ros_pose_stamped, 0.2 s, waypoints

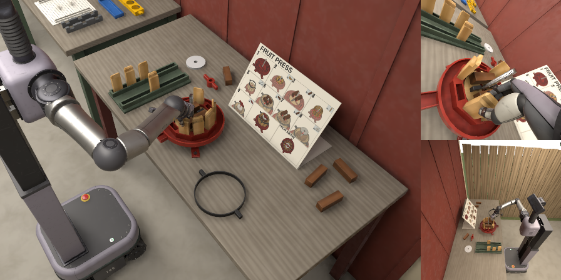R 446 -272 138, -1 1 -100, 84 54 0, 11, tips 13 27 105, 21 50 106, 5 51 105, -9 36 47. Base. Camera -82 -1151 1245, 38 52 -77, 81 -59 0
pose: {position: {x: 0.4455, y: -0.2720, z: 0.1383}, orientation: {x: -0.481, y: -0.877, z: -0.003, w: 0.008}}
gripper: {position: 0.0108}
thumb: {thumb_x: 0.0129, thumb_y: 0.0268, thumb_z: 0.1046}
index: {index_x: 0.0211, index_y: 0.0496, index_z: 0.1061}
middle: {middle_x: 0.0046, middle_y: 0.0509, middle_z: 0.1048}
ring: {ring_x: -0.0091, ring_y: 0.0361, ring_z: 0.0469}
base: {forward: 0.0000, left: 0.0000, turn_left: 0.000}

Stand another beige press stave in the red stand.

pose: {position: {x: 0.4455, y: -0.2719, z: 0.1382}, orientation: {x: -0.481, y: -0.877, z: -0.003, w: 0.008}}
gripper: {position: 0.0000}
thumb: {thumb_x: 0.0123, thumb_y: 0.0293, thumb_z: 0.1041}
index: {index_x: 0.0200, index_y: 0.0491, index_z: 0.1055}
middle: {middle_x: 0.0051, middle_y: 0.0504, middle_z: 0.1043}
ring: {ring_x: -0.0091, ring_y: 0.0361, ring_z: 0.0468}
base: {forward: 0.0002, left: -0.0001, turn_left: 0.000}
